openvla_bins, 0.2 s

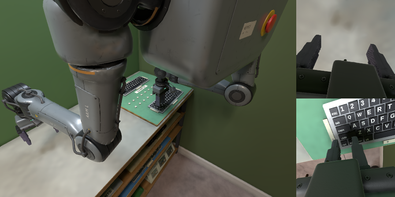R 72 23 889, 0 81 58, 65 -44 62, 26. L -453 157 642, 0 81 58, 76 -38 53, 94. Base. Camera 606, 0 -81 -58

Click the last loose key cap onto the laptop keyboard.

115 123 104 128 137 134 163 128 128 128 128 128 128 255 128 128 128
